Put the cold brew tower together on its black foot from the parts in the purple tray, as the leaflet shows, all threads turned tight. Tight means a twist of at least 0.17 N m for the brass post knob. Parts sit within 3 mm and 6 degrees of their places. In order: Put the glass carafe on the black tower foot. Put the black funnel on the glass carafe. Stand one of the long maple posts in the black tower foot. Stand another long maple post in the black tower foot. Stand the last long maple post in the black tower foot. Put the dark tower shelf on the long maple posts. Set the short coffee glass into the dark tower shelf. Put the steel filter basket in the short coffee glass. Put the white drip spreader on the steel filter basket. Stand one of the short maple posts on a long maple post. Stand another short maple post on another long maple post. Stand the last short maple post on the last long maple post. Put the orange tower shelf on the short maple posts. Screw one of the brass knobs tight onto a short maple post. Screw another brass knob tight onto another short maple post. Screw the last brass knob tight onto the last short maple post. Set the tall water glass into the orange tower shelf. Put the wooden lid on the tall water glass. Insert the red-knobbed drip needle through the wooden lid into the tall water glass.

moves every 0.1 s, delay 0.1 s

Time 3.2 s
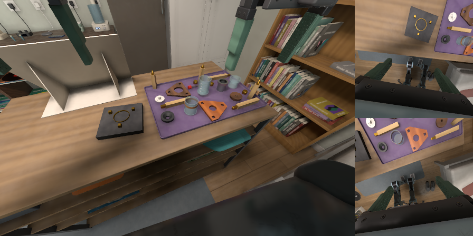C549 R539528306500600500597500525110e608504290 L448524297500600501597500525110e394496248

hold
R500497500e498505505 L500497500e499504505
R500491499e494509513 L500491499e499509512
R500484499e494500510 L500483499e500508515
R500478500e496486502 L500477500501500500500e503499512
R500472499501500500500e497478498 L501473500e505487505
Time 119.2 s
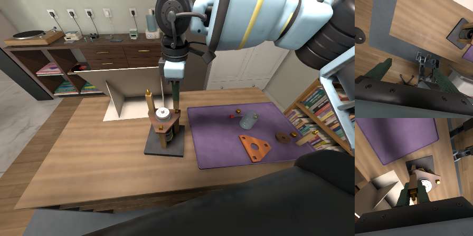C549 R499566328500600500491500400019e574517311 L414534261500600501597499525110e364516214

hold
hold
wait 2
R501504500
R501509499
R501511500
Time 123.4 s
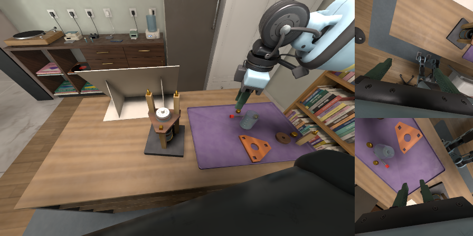C549 R561572322500600501460500408033e626528287 L414534261500600501597499525110e365516214

R552514495500508500500
R551515495500508499500
R551515496500508499500
R551514496500507500500
R551514496500507500500
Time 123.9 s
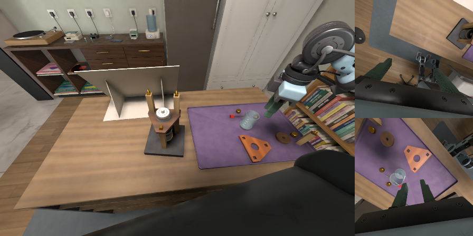C549 R586580320500600501448500414033e640539266 L414534261500600501597499525110e365516214

R551515495500508499500
R551515496500508499500
R551514496500508500500
R551514496500508500500e506513471
R551514496500508500500e504513475
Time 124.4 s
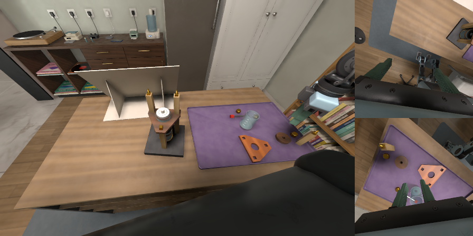C549 R617588317500600500435500424033e646546248 L414533261500600501597499525110e365516214

R550514496500508499500e503511478
R550514496500508499500e502509481
R547514495500507499500
R540511496500506500500
R524507498
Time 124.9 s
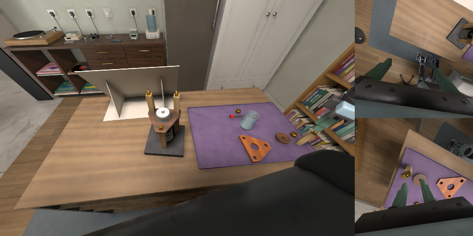C549 R641595315499600500425500433033e647551239 L414534261500600501597499525110e364516215

hold
hold
R499499500
hold
hold
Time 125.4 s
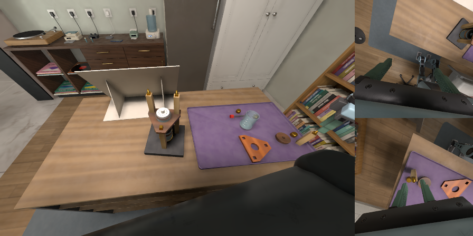C549 R642595315500600500426500433033e647551239 L414534261500600501597499525110e365516215

hold
R499508500
R499516500
R500520500
R500521500
R499521500
